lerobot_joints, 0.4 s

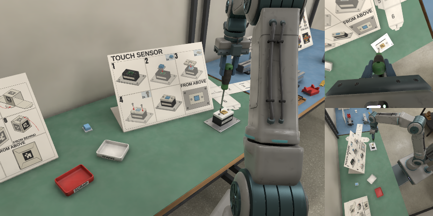R joints 55 28 -3 82 2 70 -16, 363 -462 238, 1 1 -100, -68 -73 -1, 31. Torso joints 459. Base. Camera 29 374 636, 50 -67 -54, -79 -61 2
{"j1.pos": 54.8, "j2.pos": 28.2, "j3.pos": -3.3, "j4.pos": 82.0, "j5.pos": 2.4, "j6.pos": 70.3, "j7.pos": -15.7, "grip.pos": 28, "t1.pos": 459.4, "forward.pos": 0.0, "left.pos": 0.0, "turn_left.pos": 0.0}

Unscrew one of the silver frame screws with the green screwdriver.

{"j1.pos": 48.6, "j2.pos": 28.6, "j3.pos": -12.6, "j4.pos": 82.0, "j5.pos": 7.3, "j6.pos": 70.4, "j7.pos": 31.8, "grip.pos": 24, "t1.pos": 460.3, "forward.pos": 0.1, "left.pos": 0.0, "turn_left.pos": 0.0}
